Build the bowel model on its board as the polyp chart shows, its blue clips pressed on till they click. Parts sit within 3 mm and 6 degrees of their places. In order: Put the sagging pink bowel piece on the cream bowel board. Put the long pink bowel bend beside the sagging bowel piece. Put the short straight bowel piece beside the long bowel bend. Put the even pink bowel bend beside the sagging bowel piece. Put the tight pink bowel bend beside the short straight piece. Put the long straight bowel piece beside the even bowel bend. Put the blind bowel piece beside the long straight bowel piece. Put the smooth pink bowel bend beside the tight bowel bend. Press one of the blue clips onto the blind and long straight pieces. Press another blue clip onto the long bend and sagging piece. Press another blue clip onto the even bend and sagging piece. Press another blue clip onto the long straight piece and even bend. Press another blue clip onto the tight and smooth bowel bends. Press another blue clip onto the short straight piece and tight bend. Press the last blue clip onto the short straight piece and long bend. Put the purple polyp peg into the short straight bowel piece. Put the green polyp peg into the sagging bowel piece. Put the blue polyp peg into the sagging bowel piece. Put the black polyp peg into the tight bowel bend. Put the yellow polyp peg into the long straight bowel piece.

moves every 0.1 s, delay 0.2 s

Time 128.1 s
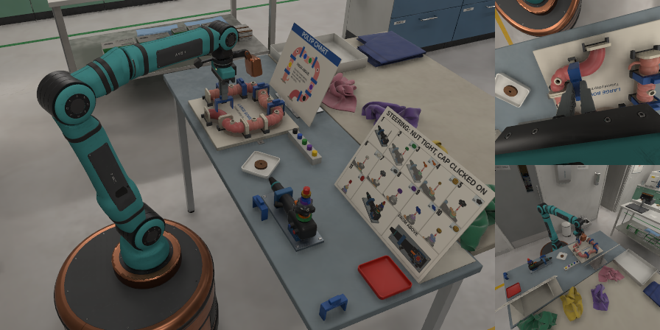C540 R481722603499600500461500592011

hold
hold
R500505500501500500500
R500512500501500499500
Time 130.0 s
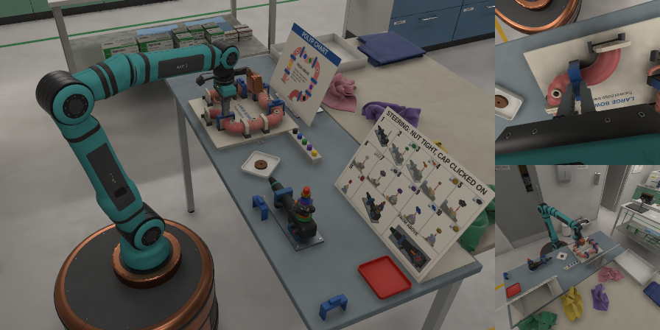C540 R481736603500600500461499592011

R499496499
hold
R499497499
R500488498
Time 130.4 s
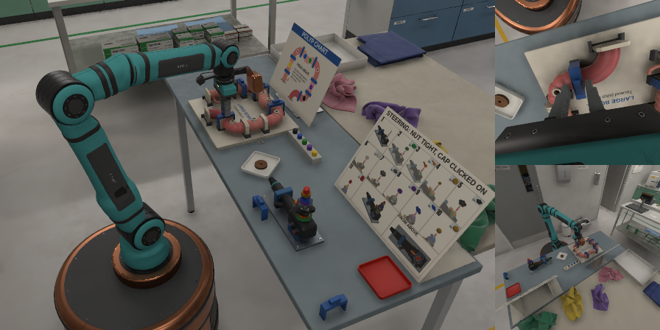C540 R481736603500600500461499592028

R502479494
R507475479
R513477461
R518482446
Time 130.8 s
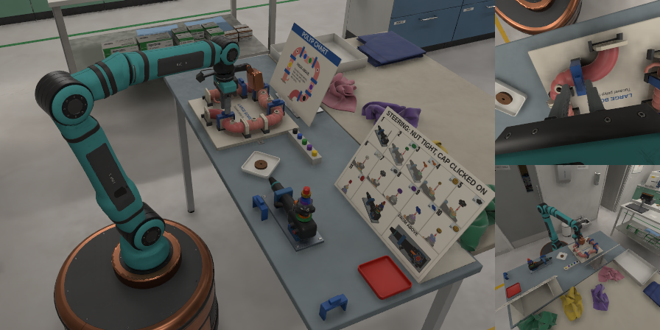C540 R482732602500600500461499592028

R521486438
R523489435499499499500
R523491434
R523491433
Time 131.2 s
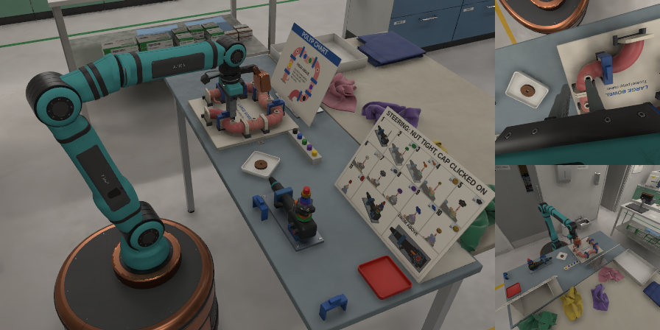C540 R488726584499600501461499592028

R523490434499499500500
R523490434
R523490434
R523491433
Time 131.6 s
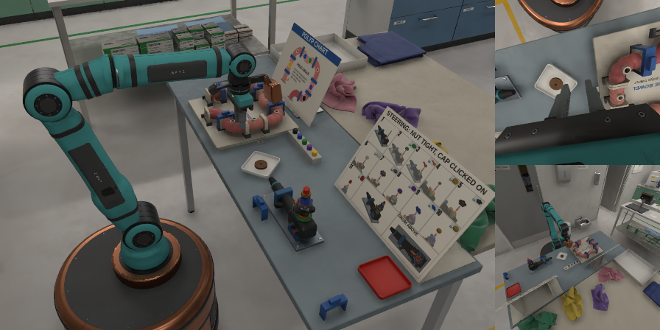C540 R497723562500600501460499592028

R523491433
R523491433499499499500
R523490433
R523490433
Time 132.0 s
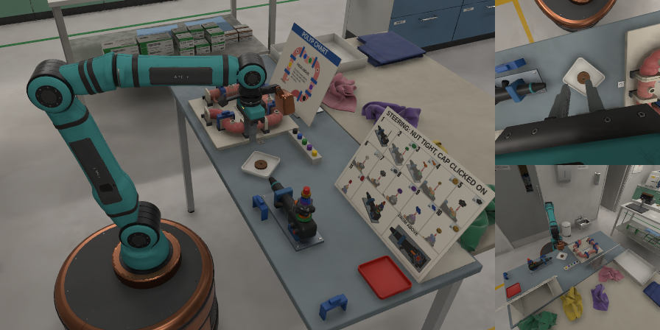C540 R506719537500600501460499591028

R523490433
R523491434
R523491434499499500500
R523491434
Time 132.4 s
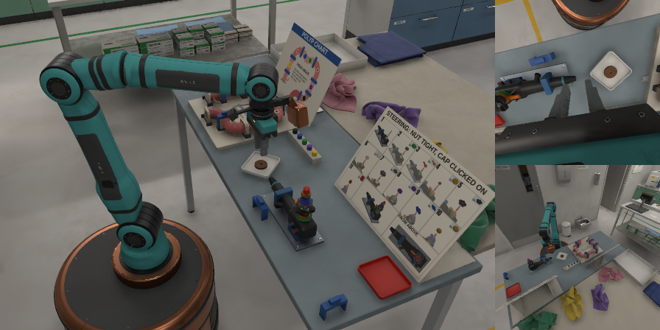C540 R513716518500600501459499591028

R523490433
R523490433
R523491434498499500500
R522492434
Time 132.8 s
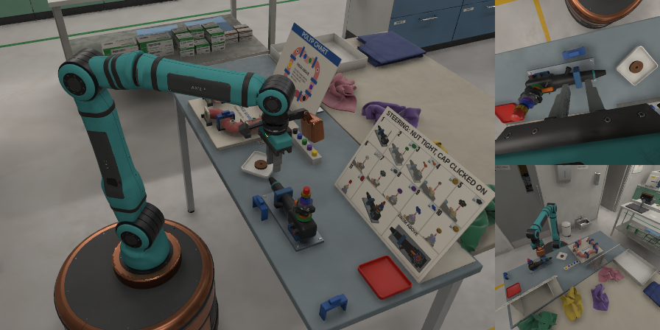C540 R521713495500600502458499591028

R522495434
R522499434
R523504434
R523511435
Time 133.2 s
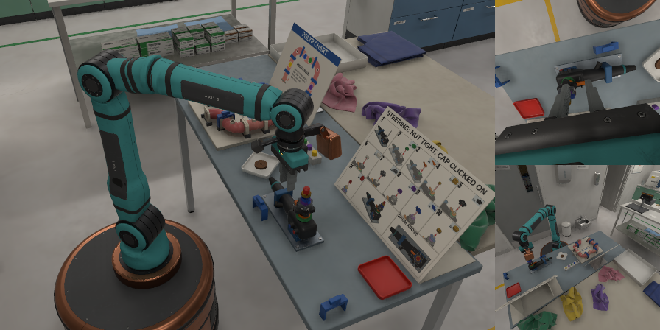C540 R529711473500600501458499591028

R522518436499499500500
R521523438
R521525439
R521525439
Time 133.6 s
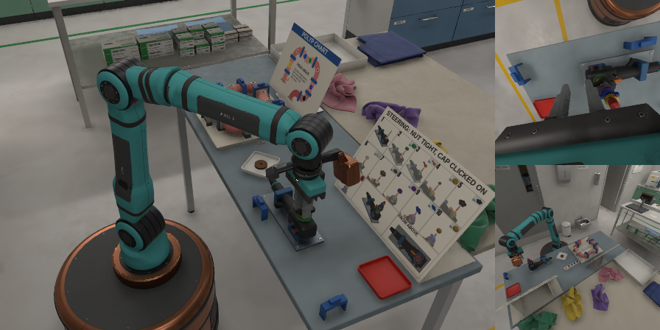C540 R538715451500600501457499590028

R521526439
R521526439500499500500
R521525440
R519524444
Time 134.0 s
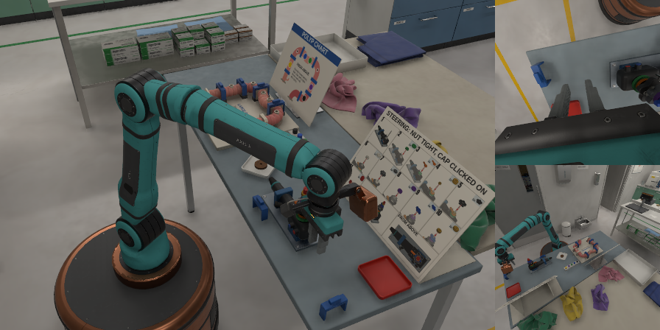C540 R546726428500600500457499590028

R516523451
R511521465
R506519479
R502512490
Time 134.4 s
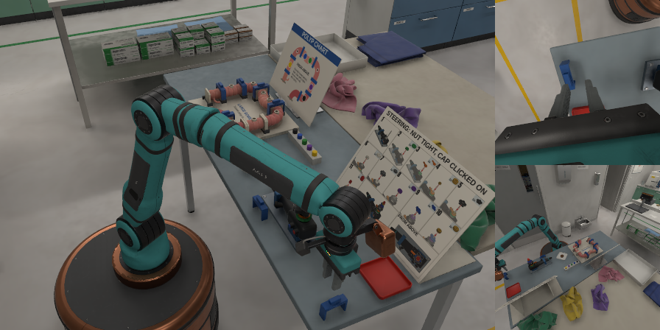C540 R552733412500600501456499590028

R500506496
R499501499
hold
hold
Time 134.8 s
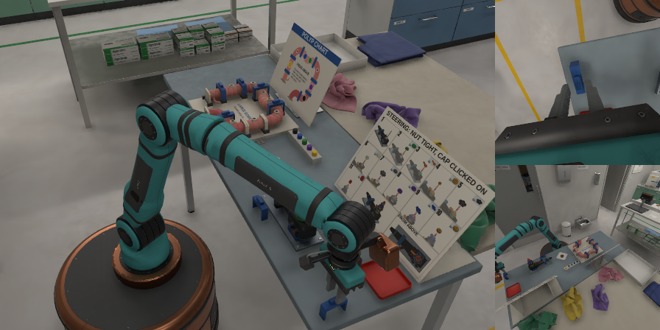C540 R554737408500600500456499590028

hold
hold
hold
R498499501
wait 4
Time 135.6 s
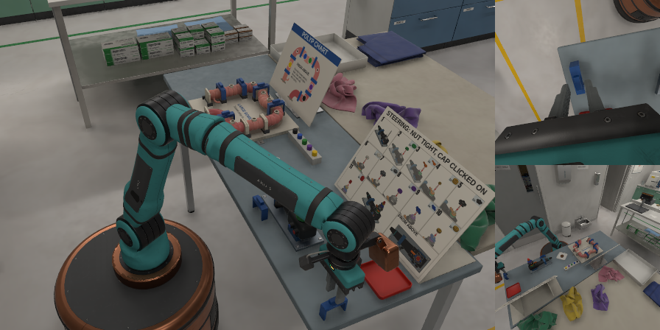C540 R553738408500600500456500590028

R500506500
R500512500
R500517500
R499515500
R499510501
